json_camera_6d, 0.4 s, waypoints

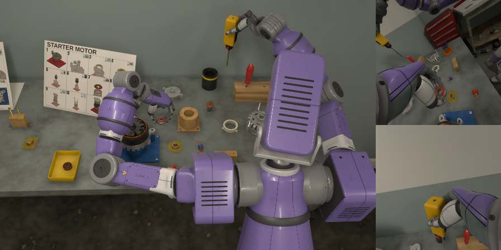R 166 -357 1327, -65 25 71, 30 -78 55, 34, tips 24 28 127, 21 79 127, 3 75 128, -13 71 123. L -97 -23 1301, -2 68 73, -94 24 -25, 27, tips 15 -25 124, 24 -67 126, 6 -67 125, -10 -43 56. Base. Camera 1151, 2 -68 -73
{"right": {"position": [0.166, -0.357, 1.327], "rotation": [-0.693, -0.576, -0.432, 0.301, -0.777, 0.553], "gripper": 0.034, "thumb": [0.024, 0.028, 0.127], "index": [0.021, 0.079, 0.127], "middle": [0.003, 0.075, 0.128], "ring": [-0.013, 0.071, 0.123]}, "left": {"position": [-0.097, -0.023, 1.301], "rotation": [0.348, 0.688, -0.637, -0.937, 0.242, -0.251], "gripper": 0.027, "thumb": [0.015, -0.025, 0.124], "index": [0.024, -0.067, 0.126], "middle": [0.006, -0.067, 0.125], "ring": [-0.010, -0.043, 0.056]}, "base": [0.000, 0.000, 0.000]}

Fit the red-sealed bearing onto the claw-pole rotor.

{"right": {"position": [0.166, -0.357, 1.327], "rotation": [-0.694, -0.576, -0.433, 0.301, -0.777, 0.552], "gripper": 0.020, "thumb": [0.019, 0.067, 0.111], "index": [0.021, 0.062, 0.124], "middle": [0.004, 0.062, 0.124], "ring": [-0.012, 0.061, 0.121]}, "left": {"position": [-0.198, -0.065, 1.291], "rotation": [0.490, 0.645, -0.587, -0.872, 0.347, -0.346], "gripper": 0.012, "thumb": [0.017, -0.048, 0.117], "index": [0.021, -0.053, 0.122], "middle": [0.006, -0.058, 0.121], "ring": [-0.010, -0.042, 0.056]}, "base": [0.000, 0.000, 0.000]}
